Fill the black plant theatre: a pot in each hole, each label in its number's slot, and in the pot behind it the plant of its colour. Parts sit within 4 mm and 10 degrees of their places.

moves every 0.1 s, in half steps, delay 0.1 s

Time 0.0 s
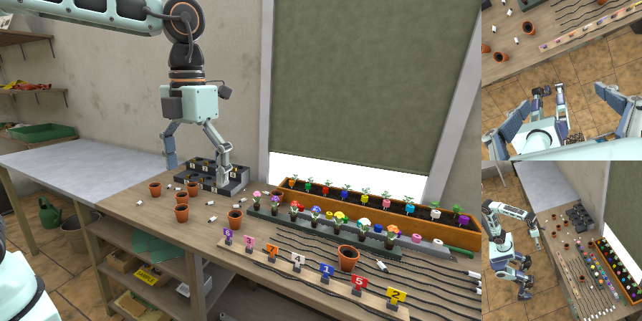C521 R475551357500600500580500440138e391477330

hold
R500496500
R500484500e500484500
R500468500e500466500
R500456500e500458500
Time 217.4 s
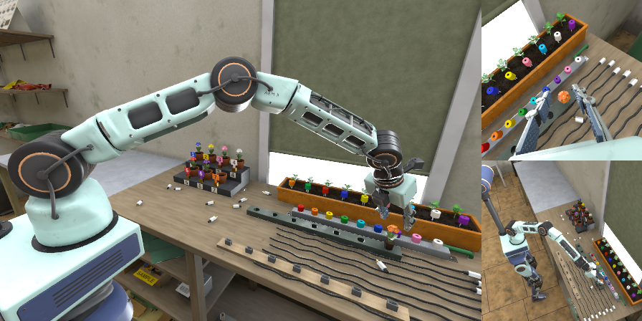C521 R610599386548583529551500414052e495507370

hold
hold
hold
R500510500
R499524501
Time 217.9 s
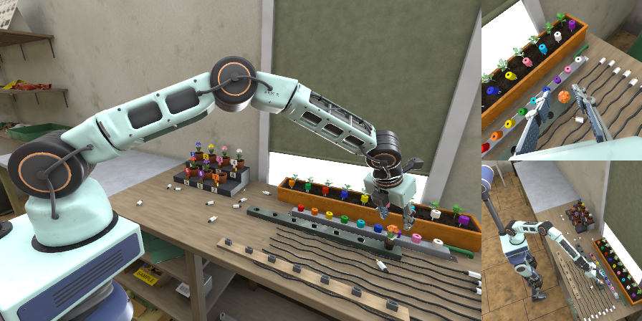C521 R610599387548583529551500414052e495507370

R500538500
R500546500
R500540500
R499530499
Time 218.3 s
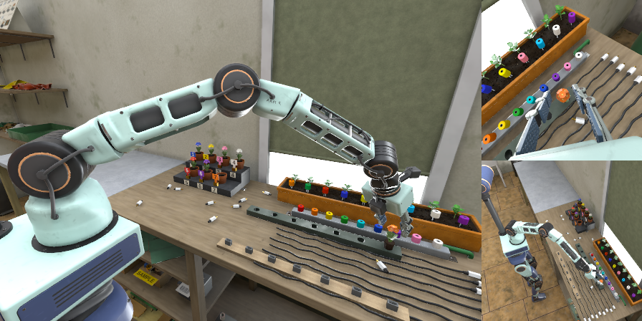C521 R610606387548583529551500414052e496510369

R501514499
R500506500
hold
R499500501500500500479
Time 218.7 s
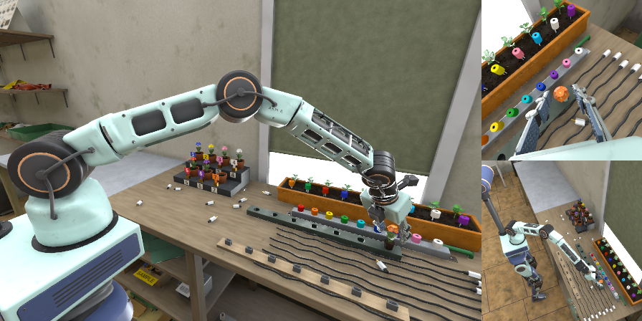C521 R609610387548583529551500414052e497513369

hold
hold
hold
hold
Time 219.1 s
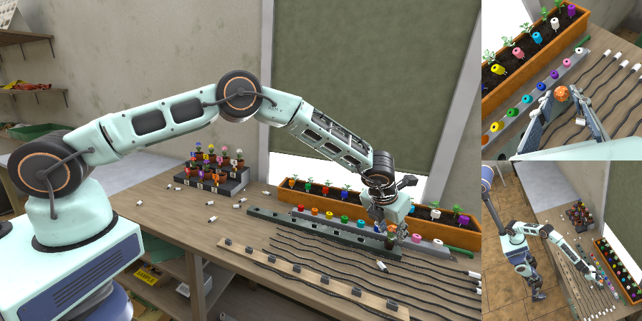C521 R609610387548583529551500414033e497512369

hold
hold
R500490500
R500476500
R494460506
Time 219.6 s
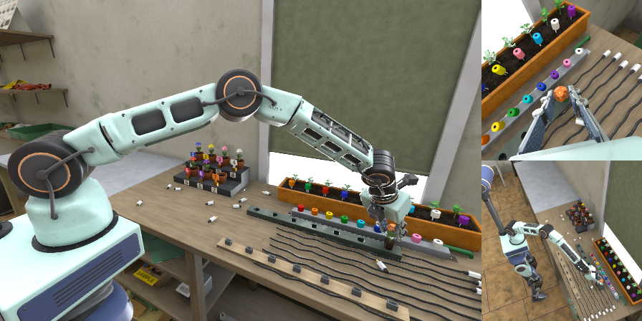C521 R609608387548583529551500414032e496511369

R485454513e482464519
R462458530499498501500
R441468549499496501500
R426478561500494500500
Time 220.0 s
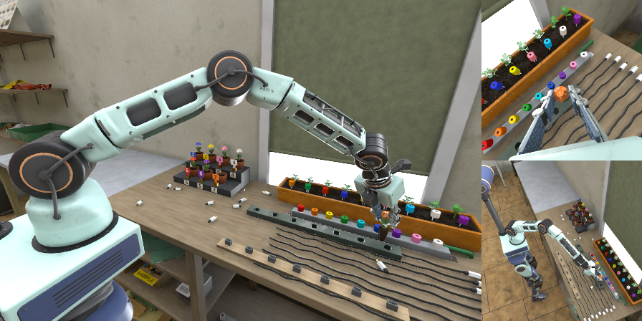C521 R602599393548583529552500415032e490500374

R419488566500492500500
R419490569500490500500
R420490567499490501500
R417492567500490503500
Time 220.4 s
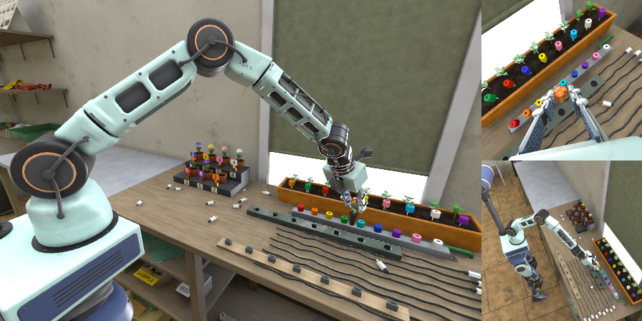C521 R586597406547582532557500418032e483489377

R419492569500490503500
R420492567500488500500e459466519
R419492569500488500500e459468519
R417492567500490503500
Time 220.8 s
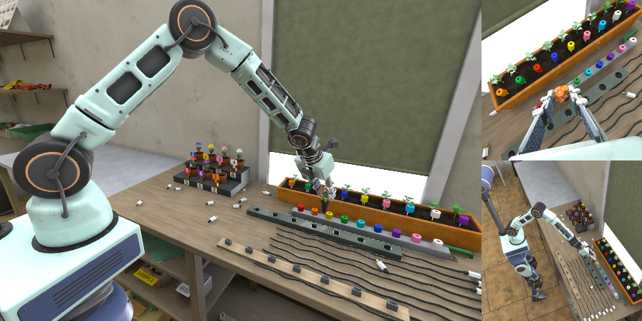C521 R566594423544583536564500423032e471478381

R419492566500490503500
R419492569500488500500
R420492567500490500500
R419492566499490501500
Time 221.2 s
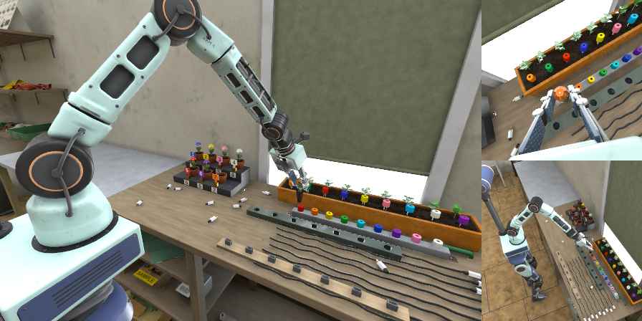C521 R548592438541583539569500428032e463473384

R417492567499490501500
R417492567501490501500
R420490567501490501500
R421490566500488500500
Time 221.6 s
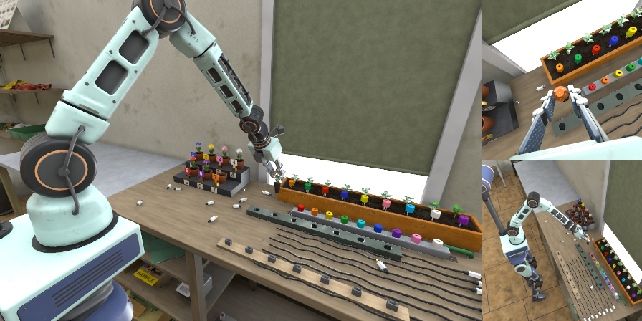C521 R530590453537583542575500433032e454469388

R419492569500488500500
R417494567500490503500
R420490567501490501500e441496537
R419490569500490500500e441498534
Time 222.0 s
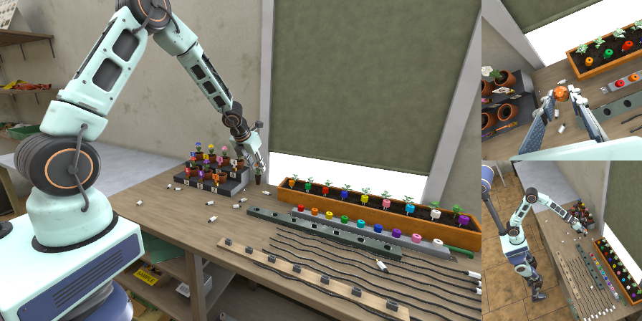C521 R514589466534583544579500439032e446468393

R417490567500490500500e441502532
R421492566500490500500
R420492567500490500500
R417492567500490500500
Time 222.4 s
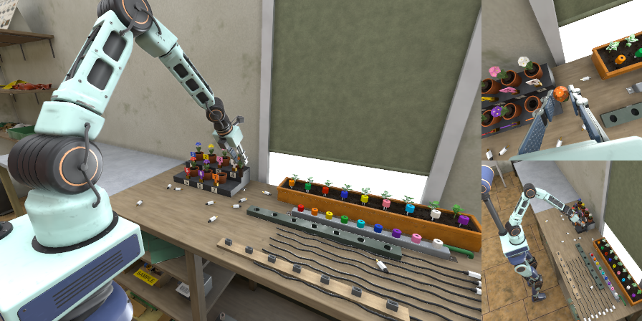C521 R494587483530583547584500446032e429469402

R419494566500490500500
R426500561
R435508554500498500500
R456520536500498500500
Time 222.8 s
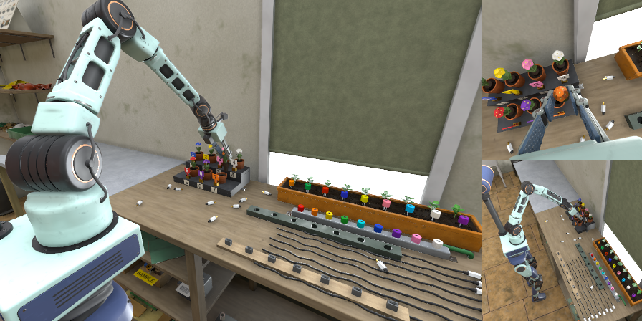C521 R478587497528583548587500450032e416473409

R480524517
R496518504
R499510501
hold
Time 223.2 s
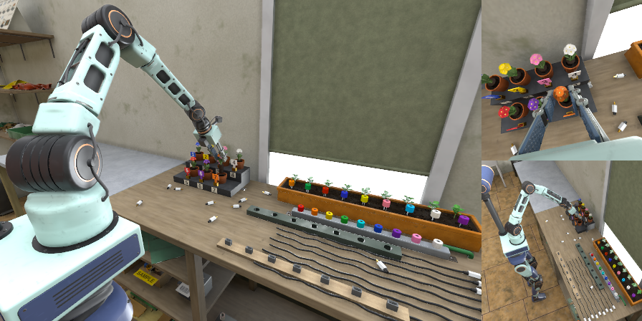C521 R475591499528583548587500451032e416475411

hold
hold
R500510500
R500520500
R501526501
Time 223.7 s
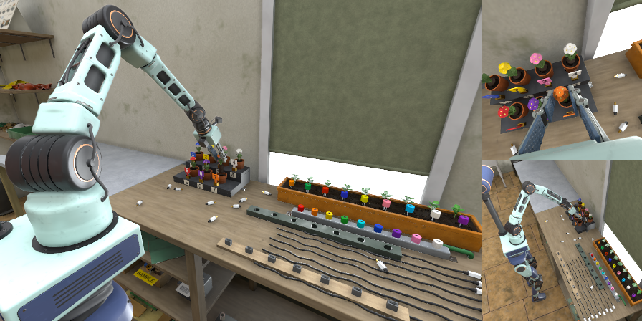C521 R475592499527583548587500451032e417475412

R501528501
R500530500
R500532500
R500528500
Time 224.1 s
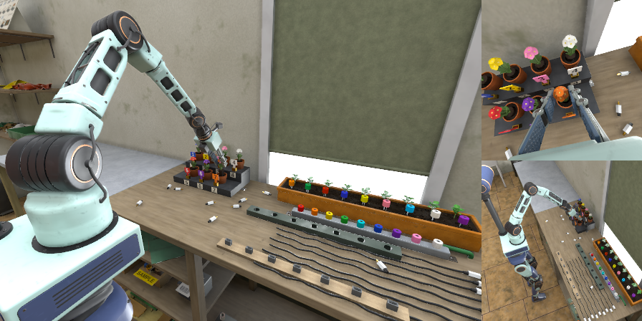C521 R475598500528583548587500451032e421477414

R500524500
R499516499
R500508500
hold
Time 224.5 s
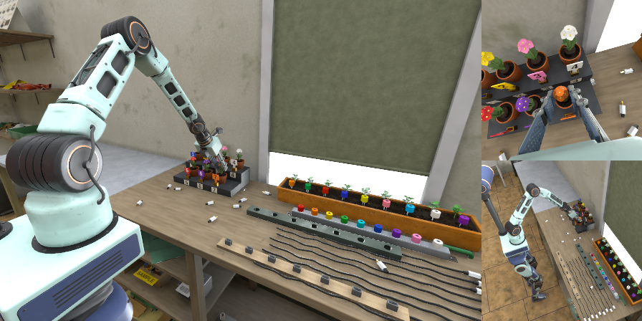C521 R475602500528583549587500451032e425479415

R499510499
hold
hold
R501502501500500500500
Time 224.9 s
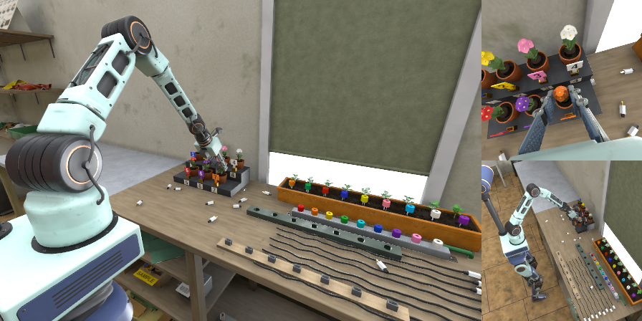C521 R475602500528583549587500451032e425479414

hold
hold
hold
R500500500
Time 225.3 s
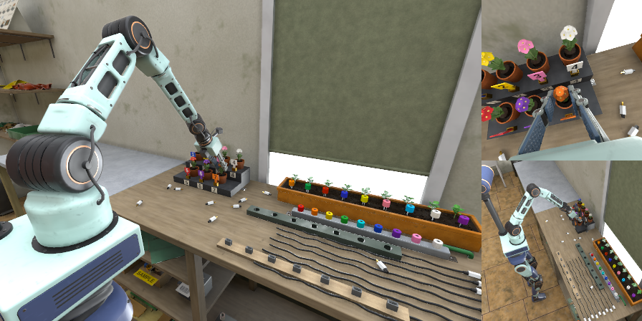C521 R475602500528582549587500451032e426479414

hold
hold
hold
R500500500500500500519
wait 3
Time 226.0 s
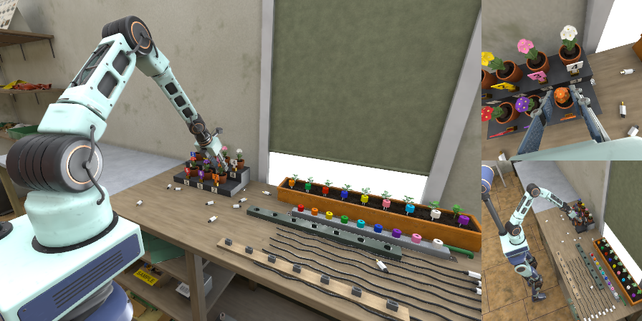C521 R475602500528582549587500451050e426479414

hold
R500496500
R499490499
R496474499499500501500
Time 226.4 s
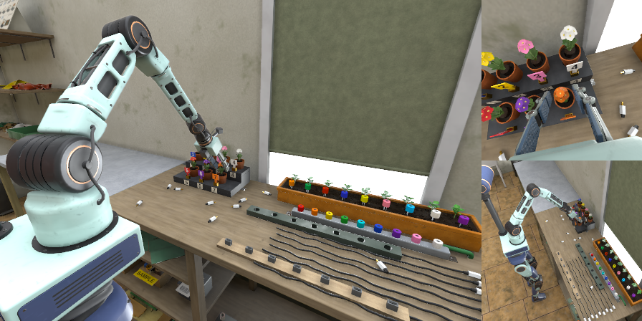C521 R475602500528582549587500451052e425478414

R494450497
R480432492496500501500
R463428480494500503540
R445434474494500503540
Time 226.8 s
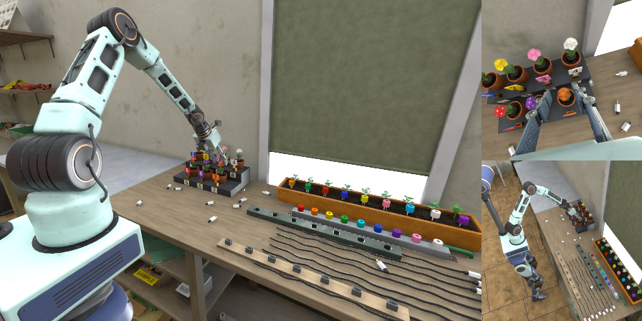C521 R472590498527584547587500451052e412473409

R432452464493500504540
R419468460492500503540
R415480458492502503540
R419486462494502503540
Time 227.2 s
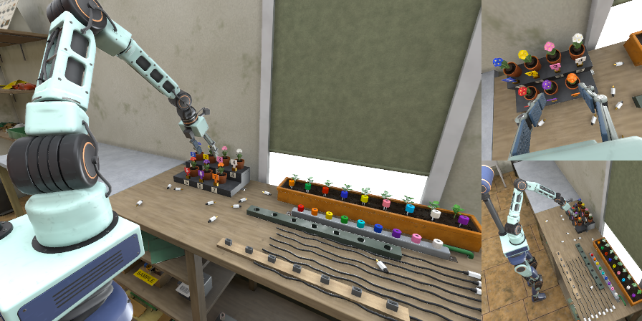C521 R456580490524587544587500451094e397467400

R432490467494500503537e449490464
R449494475
R465496485
R484498493
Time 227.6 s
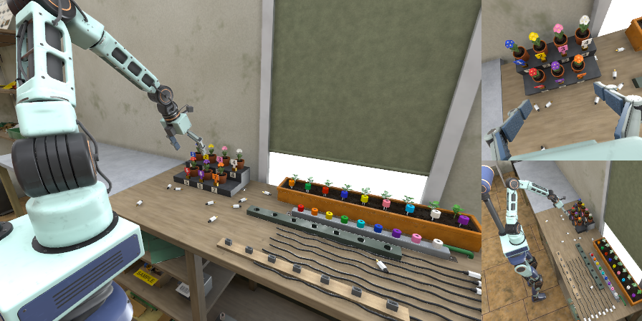C521 R443577484523588541587500451138e389465393

R494500497
hold
hold
hold
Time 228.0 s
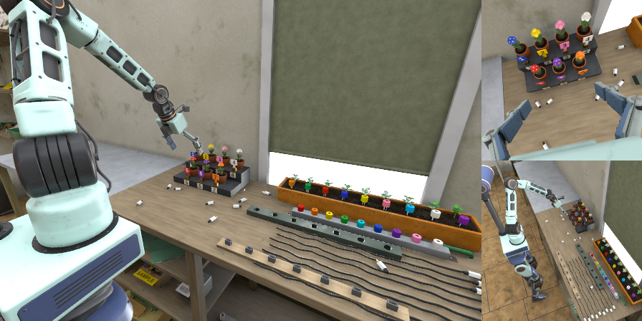C521 R441577483523588541587500451138e389464392

hold
hold
hold
hold
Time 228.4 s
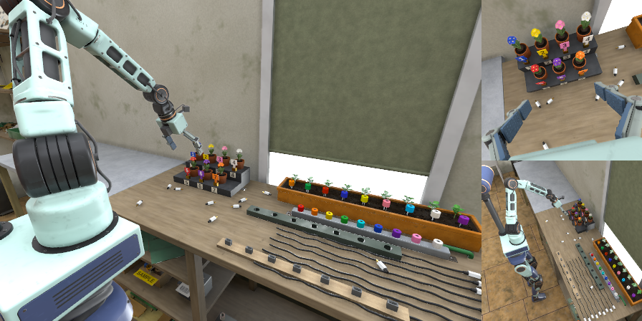C521 R441577483523588541587500451138e389465393

hold
hold
hold
hold
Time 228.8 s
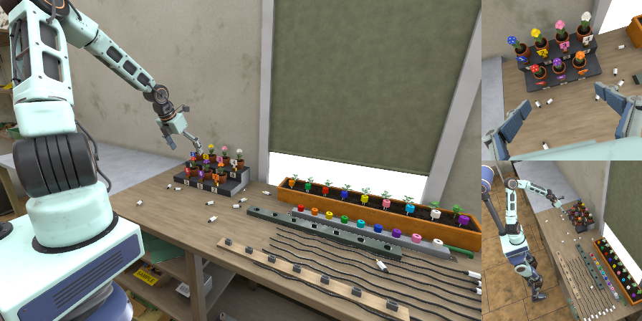C521 R441577483523588541587500451138e389465393

done
